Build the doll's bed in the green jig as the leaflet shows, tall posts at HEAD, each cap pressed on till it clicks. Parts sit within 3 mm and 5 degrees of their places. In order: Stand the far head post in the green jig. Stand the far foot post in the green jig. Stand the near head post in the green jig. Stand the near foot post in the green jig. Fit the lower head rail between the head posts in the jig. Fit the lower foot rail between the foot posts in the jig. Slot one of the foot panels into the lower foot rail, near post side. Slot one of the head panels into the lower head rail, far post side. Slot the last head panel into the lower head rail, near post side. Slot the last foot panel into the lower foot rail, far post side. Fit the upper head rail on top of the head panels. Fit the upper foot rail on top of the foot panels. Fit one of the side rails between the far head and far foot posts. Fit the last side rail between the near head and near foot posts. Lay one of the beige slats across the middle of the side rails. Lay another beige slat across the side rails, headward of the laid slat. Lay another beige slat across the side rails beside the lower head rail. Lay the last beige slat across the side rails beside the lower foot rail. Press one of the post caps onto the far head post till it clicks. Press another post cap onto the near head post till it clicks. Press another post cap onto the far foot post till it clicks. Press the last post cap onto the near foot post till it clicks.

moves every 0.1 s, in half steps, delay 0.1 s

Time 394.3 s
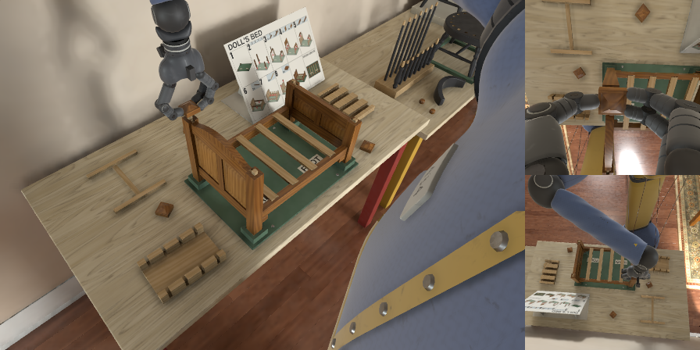C550 R454658438502600501574498567036t500470658i515529660m485529660e550535467

R501502496500498500500
R501500496
hold
hold
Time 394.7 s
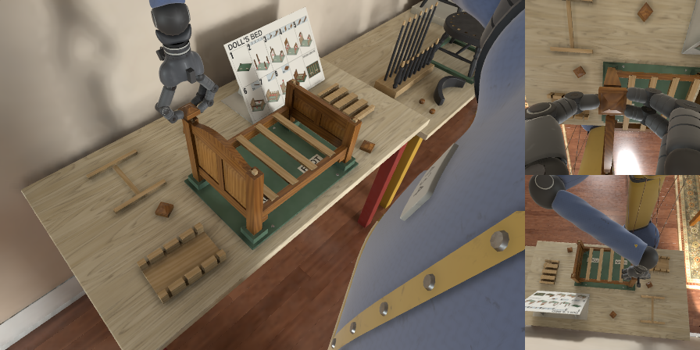C550 R454659438502600501573498569036t500470658i515529660m485529660e549536467

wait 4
R500498498
R498502498
R500506498
R500506498
R500506498
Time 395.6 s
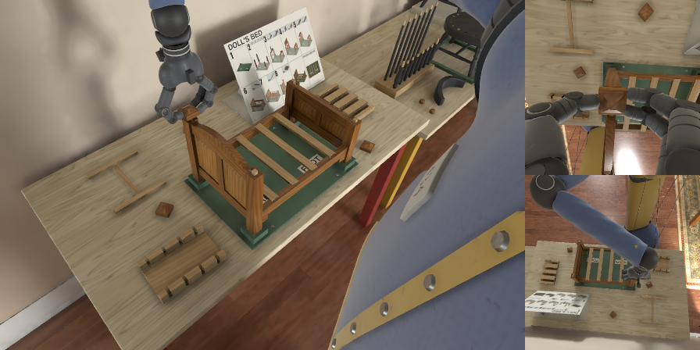C550 R454660438502600501573498568036t500470658i515529660m485529660e549536467

R502506498
R502506498
R502506498
R501506496
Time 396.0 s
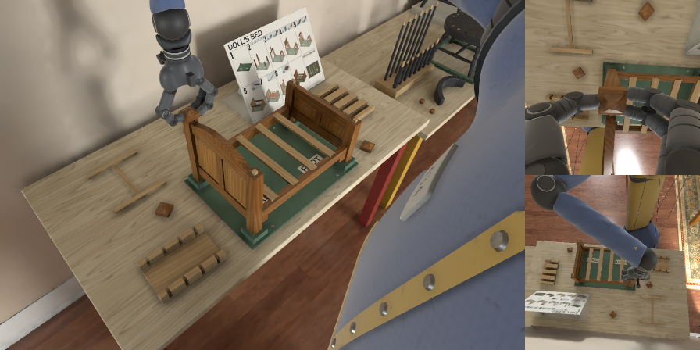C550 R453662438502600501573498569036t500470658i515529660m485529660e549537467

R501506496
R501508496
R501512496
R502512498t500513496m500488495
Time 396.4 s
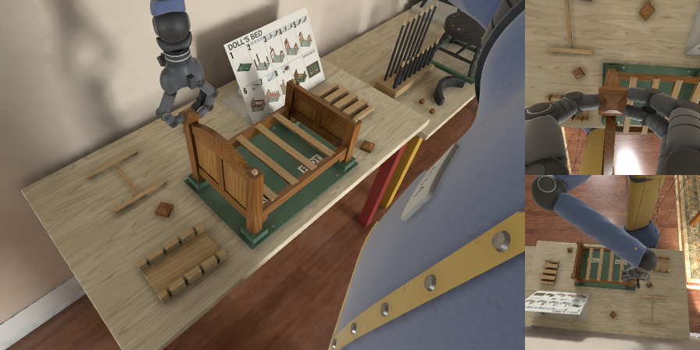C550 R453663438502600501573498569036t500470657i515529659m485529659e548538467

hold
R502496498
hold
hold
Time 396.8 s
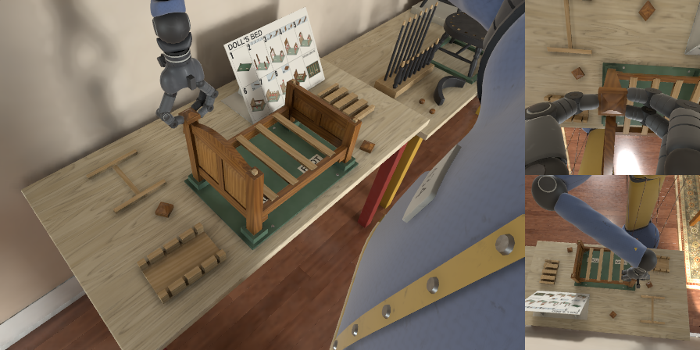C550 R453664438502600501573498569036t500470658i515528659m485528659e548538467

hold
R501498496
hold
R501496496t500507498i500494498m500494498
Rt500500499i500499500m500499500
Rt500499500i500501500m500501500
